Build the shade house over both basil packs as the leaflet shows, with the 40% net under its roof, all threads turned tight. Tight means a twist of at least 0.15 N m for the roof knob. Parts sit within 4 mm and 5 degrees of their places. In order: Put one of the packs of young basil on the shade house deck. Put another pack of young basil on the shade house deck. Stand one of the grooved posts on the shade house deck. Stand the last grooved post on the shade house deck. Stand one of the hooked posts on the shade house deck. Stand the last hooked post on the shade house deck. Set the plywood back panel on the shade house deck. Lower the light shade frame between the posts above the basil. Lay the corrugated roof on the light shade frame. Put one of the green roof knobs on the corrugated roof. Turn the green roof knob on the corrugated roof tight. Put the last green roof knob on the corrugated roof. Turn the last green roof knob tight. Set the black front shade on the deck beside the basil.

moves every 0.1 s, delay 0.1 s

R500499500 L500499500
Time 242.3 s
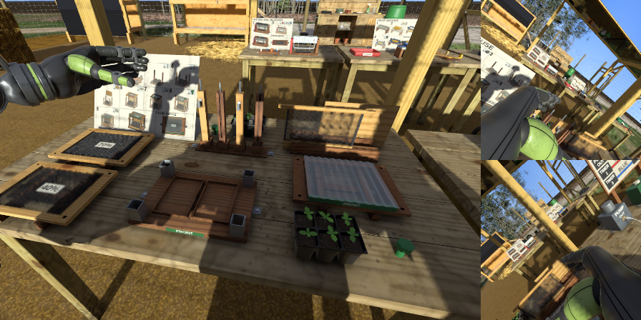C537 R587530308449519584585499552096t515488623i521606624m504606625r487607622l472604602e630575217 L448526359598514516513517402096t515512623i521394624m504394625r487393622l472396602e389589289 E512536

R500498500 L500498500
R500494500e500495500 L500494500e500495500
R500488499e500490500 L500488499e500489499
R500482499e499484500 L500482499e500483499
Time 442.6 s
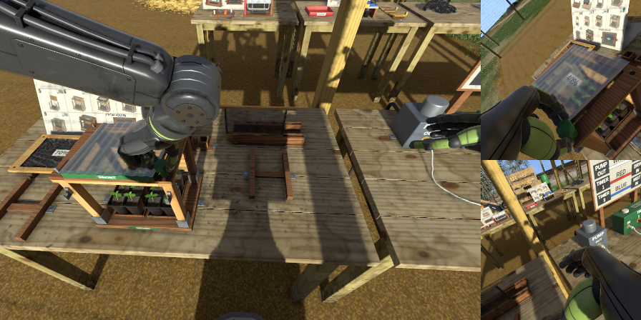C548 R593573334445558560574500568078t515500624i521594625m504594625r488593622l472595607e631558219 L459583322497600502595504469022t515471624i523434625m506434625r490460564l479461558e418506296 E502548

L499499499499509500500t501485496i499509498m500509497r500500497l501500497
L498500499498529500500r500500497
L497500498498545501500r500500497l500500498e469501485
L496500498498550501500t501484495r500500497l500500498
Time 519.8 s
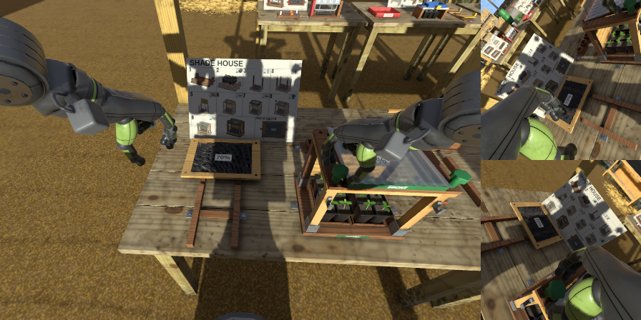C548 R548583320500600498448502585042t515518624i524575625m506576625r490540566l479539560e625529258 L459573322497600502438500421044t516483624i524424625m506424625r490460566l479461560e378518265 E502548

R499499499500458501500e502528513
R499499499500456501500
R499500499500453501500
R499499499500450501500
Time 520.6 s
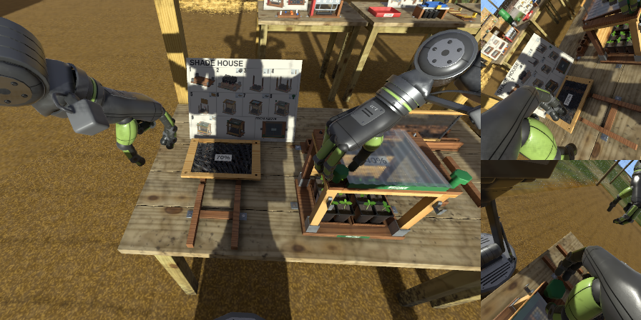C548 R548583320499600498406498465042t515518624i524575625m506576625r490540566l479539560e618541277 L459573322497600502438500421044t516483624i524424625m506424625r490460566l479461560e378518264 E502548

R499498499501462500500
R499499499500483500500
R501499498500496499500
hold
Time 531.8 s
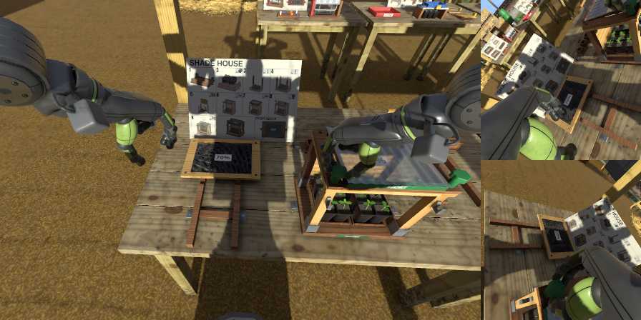C548 R548583320499600498434501575020t513527624i524563625m506561624r490542556l478542551e626539260 L459573322497600502438500421044t516483624i524424625m506424625r490460566l479461560e378518265 E502548

R499500499500543498500
R499500499500545498500
R499500500500548498500e475473533
R499500500500550498500
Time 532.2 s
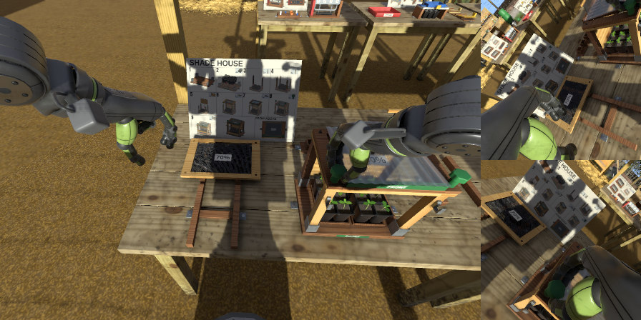C548 R548583320498600498493502600020t514527624i524563625m506561624r490543556l478542551e623532265 L459572322497600502438500421044t516483624i524424625m506424625r490460566l479461560e378518265 E502548

R499500500500552497500
R499499500499553497500e454474542
R499499500499552498500
R499499500499553498500e452474527
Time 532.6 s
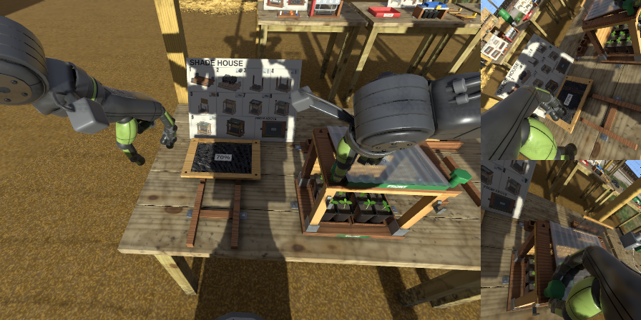C548 R548583320498600498565503576020t514527624i524563625m506561624r490543556l478542551e608521281 L459572322497600502438500421044t516483624i524424625m506424625r490460566l479461560e378518265 E502548

R499500499499552497500t507518494e450466517
R499499499499553497500e452468511
R500499499499553498500e460479509
R500499500500541498500e471486505
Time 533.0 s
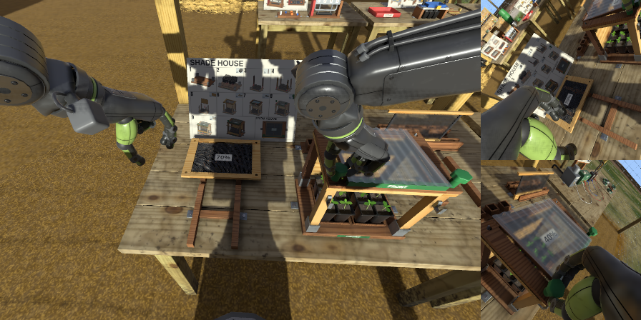C548 R548583320499600498600501508020t516528624i524564625m506561624r490543556l478542551e589509289 L459573322497600502438500421044t516483624i524424625m506424625r490460566l479461560e378518265 E502548

R501499500500520499500
Rt504517495m499496498
hold
hold
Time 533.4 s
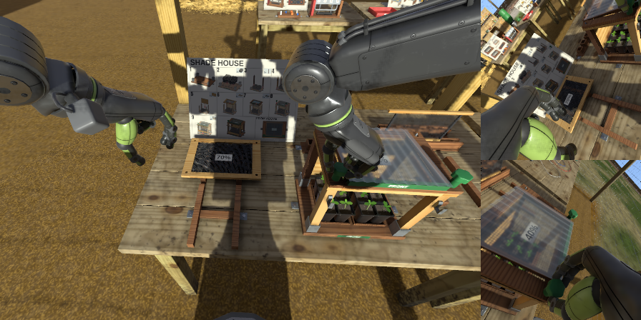C548 R548583320499600499598501481020t516528624i524565625m506561624r490543556l478542551e582505289 L459572322497600502438500421044t516483624i524424625m506424625r490460566l479461560e378518264 E502548

Rt502508498i499494498m500498499
Rt500499500i500499500m501500500
Rt500498500i500502500m501503500
Rt500496500i500504500m500505500
Rt500491500i500511500m500512501r500499502l500499501
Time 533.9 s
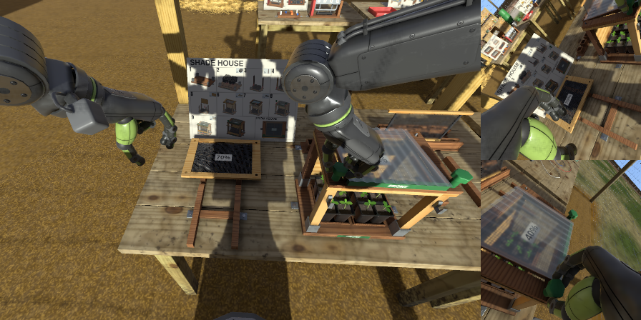C548 R548583320499600498598500481024t516525624i525566626m506563623r490543556l478542551e581505290 L459572322497600502438500421044t516483624i524424625m506424625r490460566l479461560e378518264 E502548

Rm500511501r500498505l501497503
R501499499t499496500i499505500m500508501r500499504l500499504
Rm500503501r500497504l500499503
R501499499500489500500r500498504l500501504
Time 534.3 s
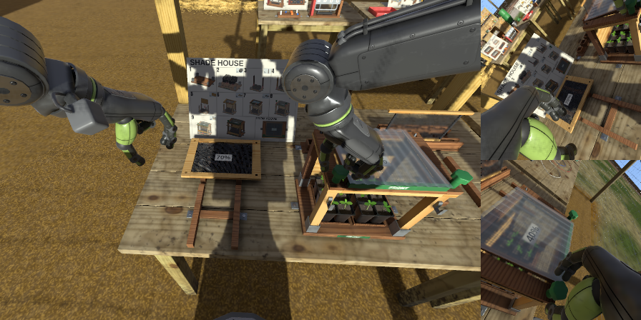C548 R548583320499600498598500481042t516518624i524576626m506575625r490542561l478540554e581505289 L459572322497600502438500421044t516483624i524424625m506424625r490460566l479461560e378518264 E502548

R501499499500468501500
R501499499500453501500r500500502e520496486
R501499498500449501500r500500502l500500501
R501499498500448502500
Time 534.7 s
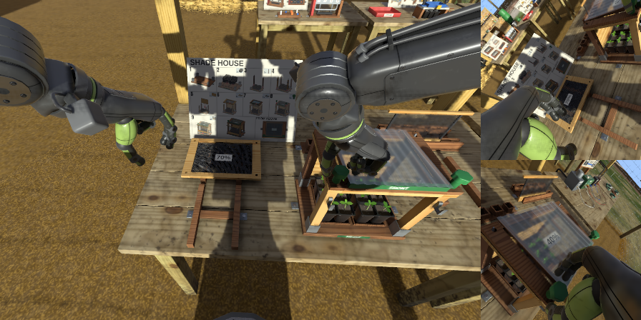C548 R548583320500600498595501532042t515518624i524575626m506576625r490539564l478541558e586505286 L459573322498600502438500421044t516483624i524424625m506424625r490460566l479461560e378518264 E502548

R501500499500448502500r500501501e542511475
R501500499500449501500l501499502
R500499499500449501500
R500499499500449502500l500499501e546530465
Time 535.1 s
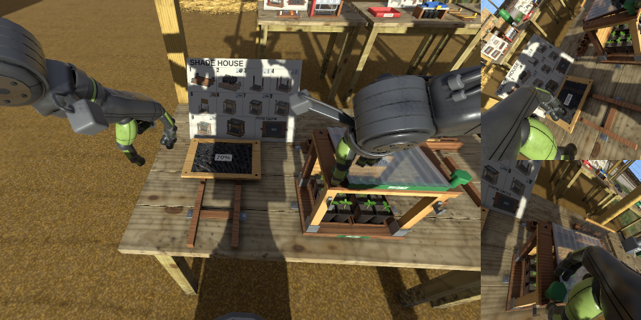C548 R548584320499600497545503589042t515518624i524575626m506576625r490540566l479540559e603509276 L459573322497600502438500421044t516483624i524424625m506424625r490460566l479461560e378518264 E502548

R500500498500450502500l500499500
R500499498501452501500
R500499499501456501500
R500500499500459502500
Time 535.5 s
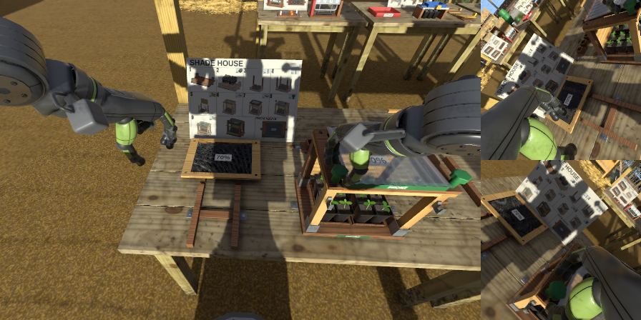C548 R548583320500600498473502596042t515518624i524575626m506576625r490540566l479539560e620522262 L459572322497600502438500421044t516483624i524424625m506424625r490460566l479461560e378518265 E502548

R499500499499460502500e511524492
R499499500500461501500e508527501
R499499499500460501500e504527509
R500500498500456501500e499525516
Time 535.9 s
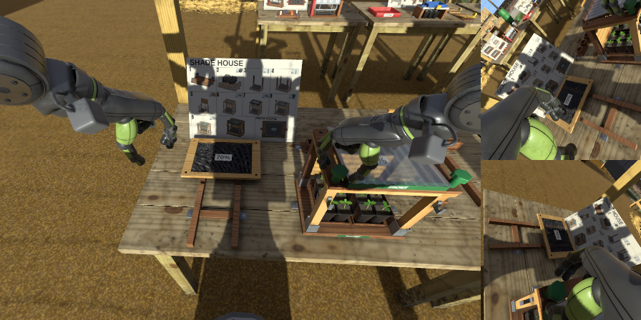C548 R548583320500600498424501565042t515518624i524575626m506576625r490540566l479539560e626534259 L459572322497600502438500421044t516483624i524424625m506424625r490460566l479461560e378518265 E502548

R500500498500453501500
R500499498500451501500
R499498498500448502500
R499499498500448502500
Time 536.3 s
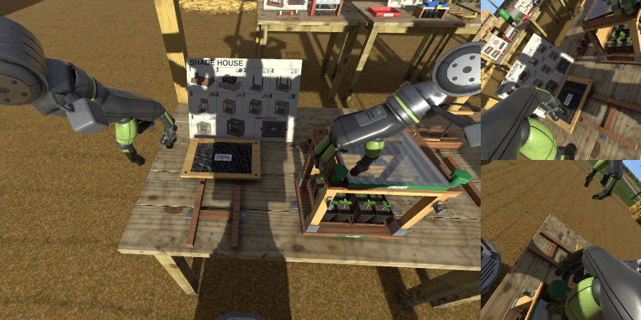C548 R548583319500600498400500500042t515518624i524575626m506576625r490540566l479539560e623541268 L459572322497600502438500421044t516483624i524424625m506424625r490460566l479461560e378518264 E502548

R499500498500447501500
R500500498501448500500e471501538
R500499498500452500500e471494532
R500499498500470500500
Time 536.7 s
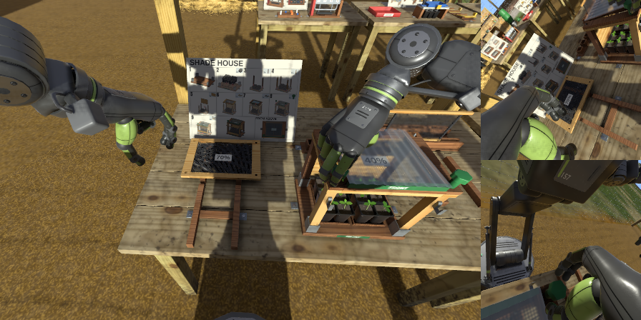C548 R548584319498600498429498429042t515518624i524575626m506576625r490540566l479539560e613543283 L459573322497600502438500421044t516483624i524424625m506424625r490460566l479461560e378518264 E502548

hold
R501499498500498499500
hold
hold
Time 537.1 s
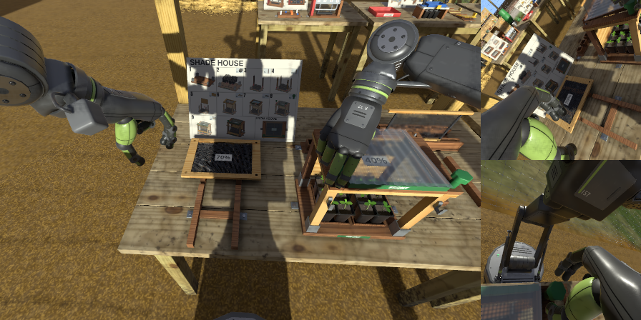C548 R548583318499600498443498418042t515518624i524575626m506576625r490540566l479539560e608541288 L459572322497600502438500421044t516483624i524424625m506424625r490460566l479461560e378518264 E502548

Rt500505500i500494500m500494500
Rt500511500i500487500m500488500
Rt500511500i500487500m500488500
Rt500510501i500493500
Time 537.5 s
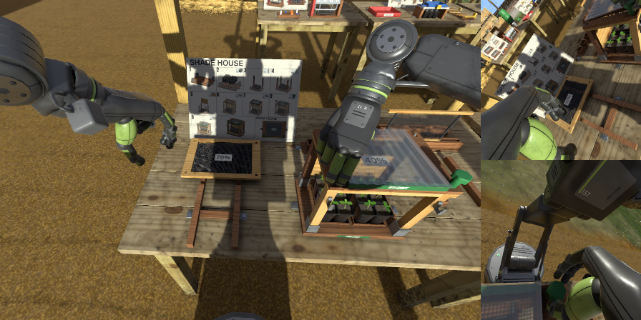C548 R548583319499600498443498418027t515525624i524566626m506567626r490540566l479539560e608541288 L459572322497600502438500421044t516483624i524424625m506424625r490460566l479461560e378518264 E502548

Rt500496500i500498500m500495500
Rt500504499i499495499m500498499
Rt501512496i499492497m500496497r500500498l500501498
Rt502520494i499491497m500494497r500500497l501500497
Rt502520494i499491497r500500497l501501497
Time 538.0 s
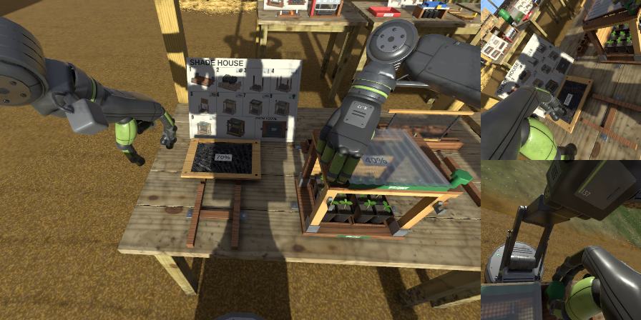C548 R548583319499600498443498418022t515525625i524563626m506562625r490540565l478539559e608541288 L459572322497600502438500421044t516483624i524424625m506424625r490460566l479461560e378518264 E502548

Ri498489497m500493498r500500497l501501497
R500499499500504500500r500500497
R500499499501522500500m499492497r500500497l500500498e513497486
R500500499501541499500r500500497l500500498
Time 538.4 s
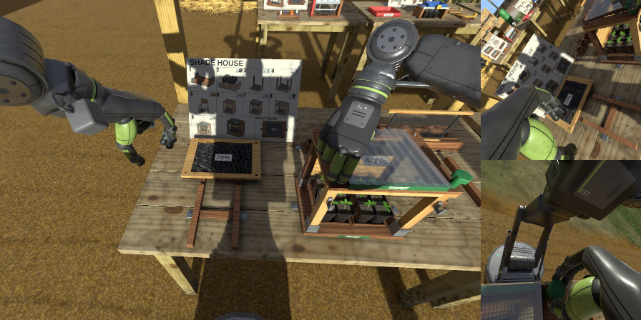C548 R548583319499600498441498419021t515527624i524563626m507562625r490540561l479540555e609541288 L459572322497600502438500421044t516483624i524424625m506424625r490460566l479461560e378518264 E502548

R500499498500550499500
R500499499500551499500r500501498l500501498
R500500499500552499500e524498462
R500499499501551499500
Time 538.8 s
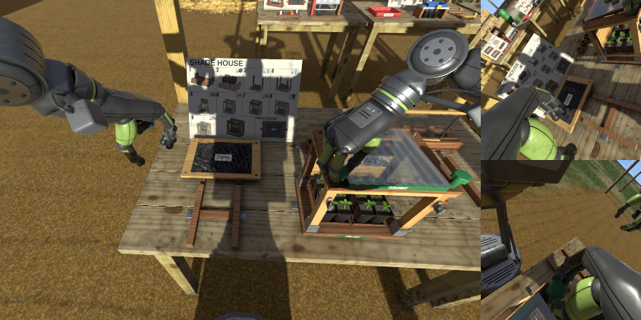C548 R547583319500600498403499475020t514526624i524562626m506561625r490540558l479540553e619541275 L459572322497600502438500421044t516483624i524424625m506424625r490460566l479461560e378518264 E502548

R499499499501549499500t503520495m500494498r499501499l500501499
R499499499501547499500
R500499499500545499500e506493483
R500499499500544499500t504520494r500501499
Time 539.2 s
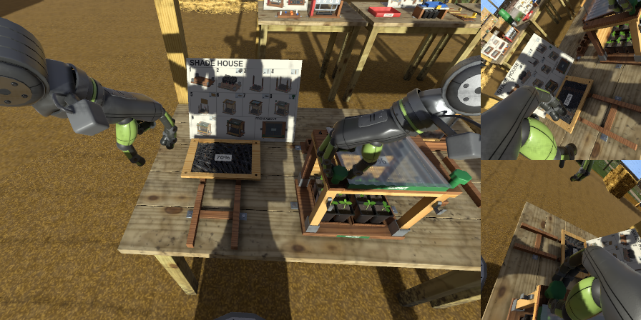C548 R547584319500600498411501546020t514526624i524562626m506561625r490542557l478542551e626540262 L459573322497600502438500421044t516483624i524424625m506424625r490460566l479461560e378518265 E502548

R499499499500543499500
R499499499500544499500
R499499499500544498500e488479518
R499499499500546498500
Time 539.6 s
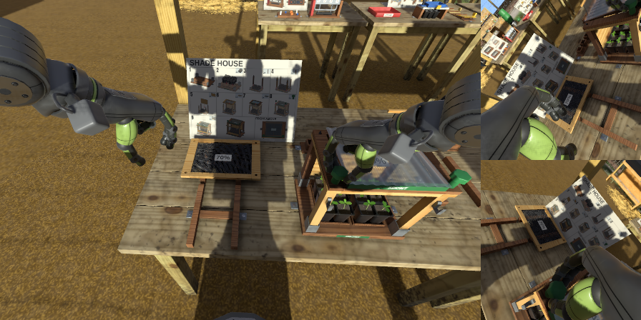C548 R548584319498600497458502591020t513526624i524562626m506561625r490542556l478542551e625536261 L459573322497600502438500421044t516483624i524424625m506424625r490460566l479461560e378518265 E502548

R499498499500548497500t506520494
R499498499500550497500
R499498500500552498500e457471542
R499498499500552498500
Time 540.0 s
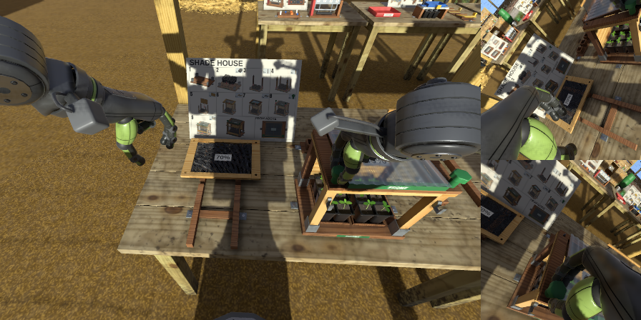C548 R548584319498600498527502596020t514526624i524562626m506562625r490542556l478542551e615526274 L459572322497600502438500421044t516483624i524424625m506424625r490460566l479461560e378518264 E502548

R499498498499552497500e453472531
R499498498499552497500e449467522
R500498499499552498500e453469514
R500497499499553498500e459477510
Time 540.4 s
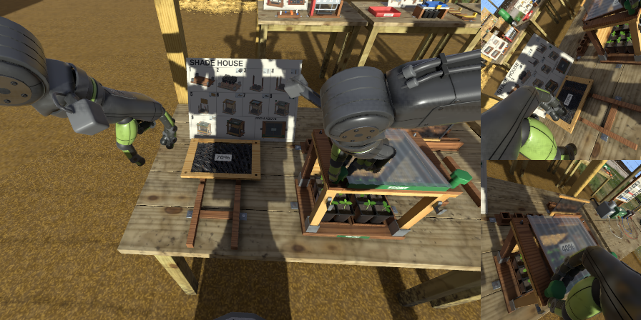C548 R548584319498600499587502549020t515527624i524563626m506562625r490542556l478542551e596513286 L459573322497600502438500421044t516483624i524424625m506424625r490460566l479461560e378518264 E502548

R500497498499551498500e463482507
R500497499500534499500e475487503
R500497499500514499500
Ri498488496m500493497
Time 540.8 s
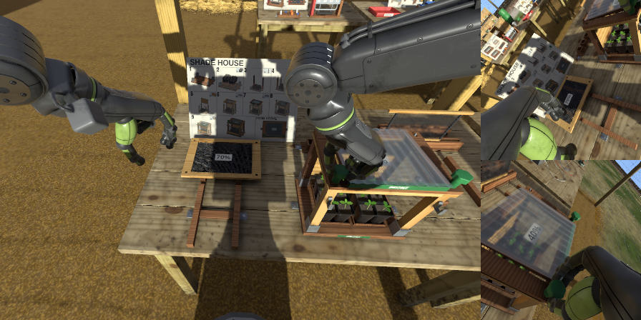C548 R548583319499600499599501484020t516527624i524563626m506562625r490542556l478542551e582505289 L459572322497600502438500421044t516483624i524424625m506424625r490460566l479461560e378518264 E502548

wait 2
Rt503516496i498489497m500494498
Rt501507499i499496499m500497499
Rt500499500i500501500m500501500
Rt500497500i500503500m500503500
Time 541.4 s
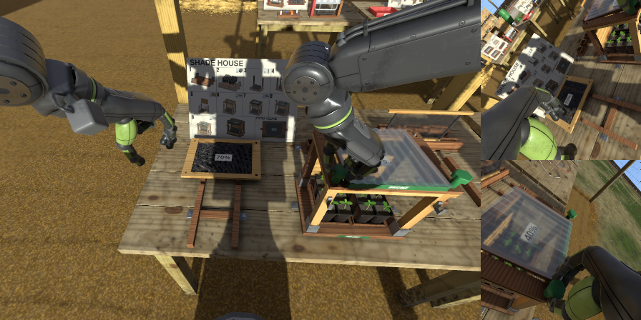C548 R548583319500600498598500481021t516526625i524563626m506562626r490542556l478542551e581505289 L459572322497600502438500421044t516483624i524424625m506424625r490460566l479461560e378518264 E502548

Rt500496500i500504500m500505500
Rt500490499i500513499m500513499r500500503l501498502
Rt499494500i500510499m500511500r500499504l500499503
Rm500506500r500497504l500498506
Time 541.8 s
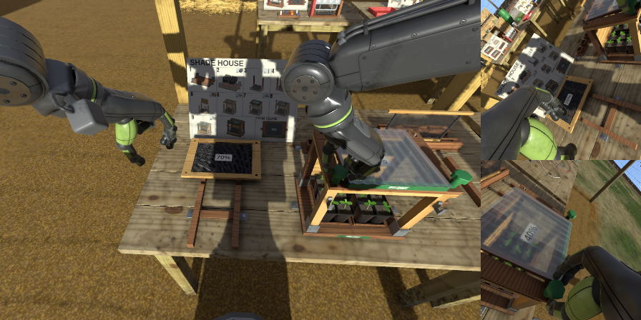C548 R548583319500600498598500481033t516521624i524570626m506569625r490542557l478541552e581505289 L459573322497600502438500421044t516483624i524424625m506424625r490460566l479461560e378518264 E502548

R501500499500499501500i499500500m500501500r500499505
R501500499500483501500r500499505l500500503
R501500499500462501500i500499500r500501503l501500502
R501499499500451501500r500500502
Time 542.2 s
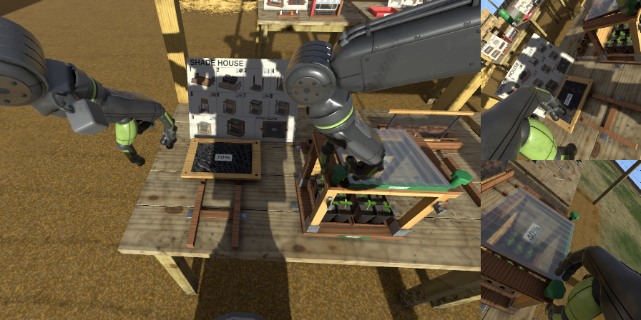C548 R548583319499600498600501491042t515518625i524575625m506575625r490540563l478540557e583505288 L459573322497600502438500421044t516483624i524424625m506424625r490460566l479461560e378518264 E502548

R501499499500448501500r500500502e529500481
R501499499500448501500l500500501
R500499498500448501500
R500499499500449502500e547520471
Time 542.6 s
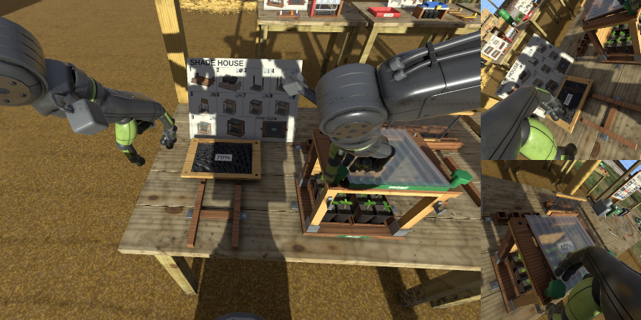C548 R548583319500600498578502563042t515518625i524575625m506575625r490540566l479539559e595506281 L459572322498600502438500421044t516483624i524424625m506424625r490460566l479461560e378518264 E502548

R500500499500449502500
R500500499500449501500
R500500498500450501500e539534466
R500500498500453502500
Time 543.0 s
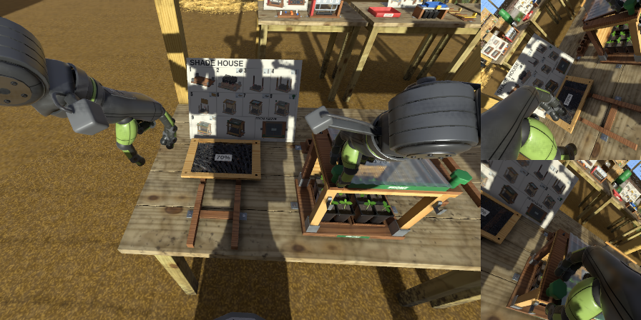C548 R548583319500600498512502599042t515518625i524575625m506575625r490540566l478539559e615517268 L459573322497600502438500421044t516483624i524424625m506424625r490460566l479461560e378518264 E502548

R500499499500457502500
R499499500500459502500
R499499500500459502500e510525495
R499500499500460501500e507527503
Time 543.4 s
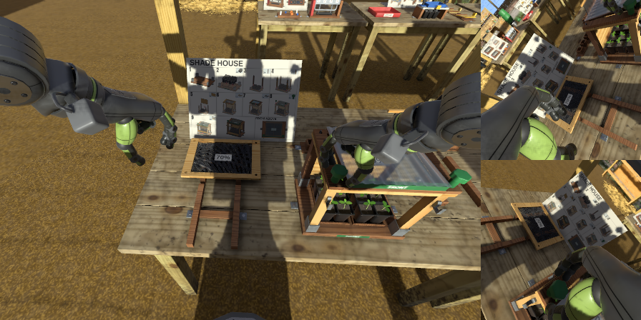C548 R547583319500600498448502585042t515518625i524575625m506575625r490540566l478539559e624529258 L459572322497600502438500421044t516483624i524424625m506424625r490460566l479461560e378518265 E502548

R500500499500458501500e502528512
R500499499500455501500e498526519
R500499498500452501500
R499500498500449501500
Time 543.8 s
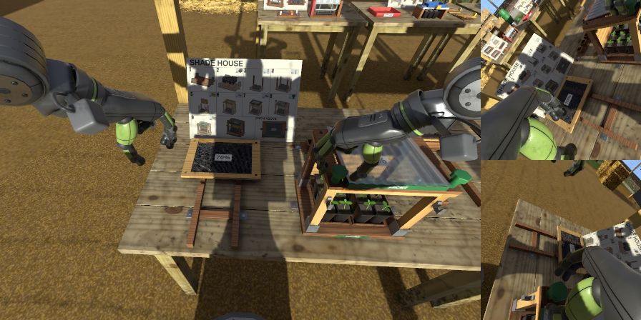C548 R547583319500600498408501538042t515518625i524575625m506575625r490540566l478539559e625540263 L459573322497600502438500421044t516483624i524424625m506424625r490460566l479461560e378518265 E502548

R499500498500448502500
R499499498500448502500
R499499498500448501500e473498537
R500499498501448500500
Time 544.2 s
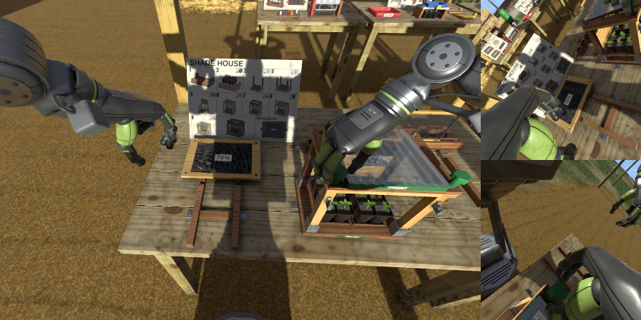C548 R547584318499600498407498463042t515518625i524575625m506575625r490540566l478539559e618543277 L459573322497600502438500421044t516483624i524424625m506424625r490460566l479461560e378518264 E502548

R500499499501458500500e474495528
R500499499500478500500
R501499499500494499500
hold
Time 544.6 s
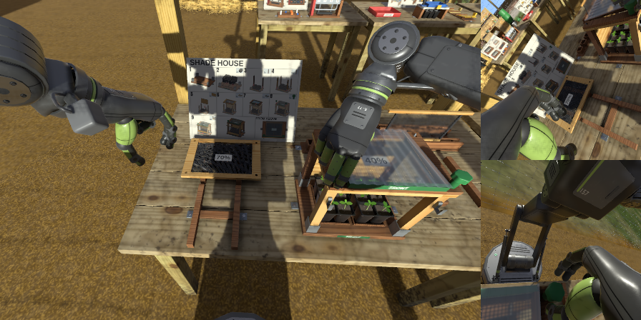C548 R547583318498600498443497418042t515518625i524575625m506575625r490540566l478539559e609542288 L459573322497600502438500421044t516483624i524424625m506424625r490460566l479461560e378518264 E502548

hold
hold
Rt500505500i500495500m500495500
Rt500513500i500488500m500488500
